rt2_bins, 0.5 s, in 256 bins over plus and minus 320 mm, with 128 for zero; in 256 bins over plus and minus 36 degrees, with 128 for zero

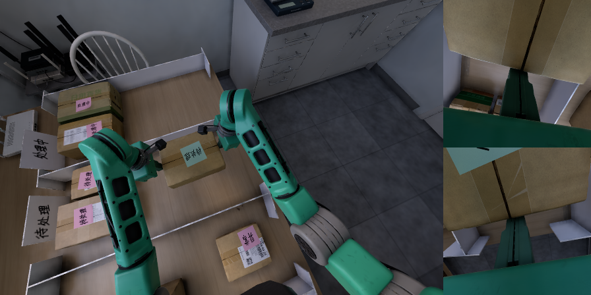R 463 -116 250, 2 18 -98, 100 -6 1, 0. L 475 119 250, 0 -18 -98, -100 5 0, 0. Base. Camera 252 -24 829, 33 -15 -93, -41 -91 0

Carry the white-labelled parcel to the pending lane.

0 128 128 128 128 128 128 255 128 128 128 128 128 128 255 129 128 127
